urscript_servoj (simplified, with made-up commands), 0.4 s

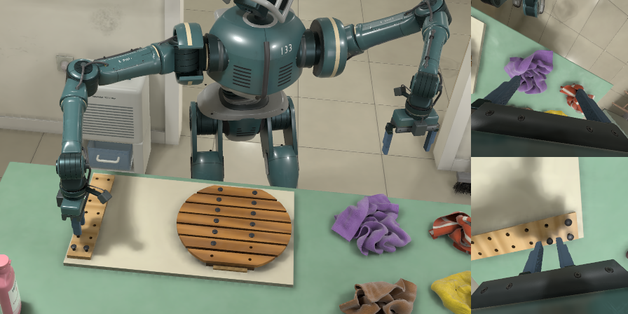R joints 102 70 -114 69 -81 79 -79, 464 -550 853, 0 1 -100, 97 -25 0, 27. L joints -30 129 32 100 122 -80 28, 437 338 1018, 0 0 -100, 0 100 0, 110. Torso joints 323. Base. Camera 1766 -457 2218, -73 18 -66, 18 98 6
right: servoj([1.7762, 1.2300, -1.9953, 1.2042, -1.4164, 1.3781, -1.3777])
right: rq_move(193)
left: servoj([-0.5247, 2.2527, 0.5538, 1.7471, 2.1317, -1.4021, 0.4887])
left: rq_move(0)
set_torso([0.323])
set_base([0.000, 0.000, 0.0000])

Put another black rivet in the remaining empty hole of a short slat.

right: servoj([1.7730, 1.2345, -1.9928, 1.1902, -1.4187, 1.3797, -1.3948])
